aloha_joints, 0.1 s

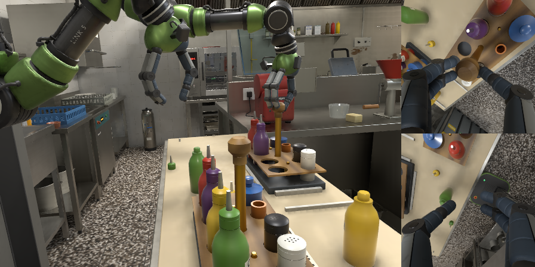R joints 7 -5 140 22 -100 155, 415 -222 1183, 0 0 -100, -88 -47 0, 38, tips 0 -28 145, 12 27 147, -12 26 146. L joints -22 58 30 -20 -74 -122, 719 -35 1121, -23 -16 -96, 81 51 -28, 33, tips 0 25 145, 12 -25 147, -12 -24 146. Torso joints 827. Base. Camera 415 -814 1238, 9 97 -23, 99 -11 -5
[-0.386, 1.014, 0.532, -0.342, -1.299, -2.138, 0.26, 0.000, 0.025, 0.145, 0.012, -0.025, 0.147, -0.012, -0.024, 0.146, 0.124, -0.094, 2.451, 0.386, -1.740, 2.713, 0.30, 0.000, -0.028, 0.145, 0.012, 0.027, 0.147, -0.012, 0.026, 0.146, 0.827, 0.000, 0.000, 0.000]

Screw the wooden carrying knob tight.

[-0.384, 1.015, 0.528, -0.339, -1.297, -2.140, 0.33, 0.000, 0.031, 0.145, 0.012, -0.031, 0.147, -0.012, -0.031, 0.146, 0.124, -0.094, 2.450, 0.386, -1.740, 2.713, 0.30, 0.000, -0.028, 0.145, 0.012, 0.027, 0.147, -0.012, 0.027, 0.147, 0.827, 0.000, 0.000, 0.000]
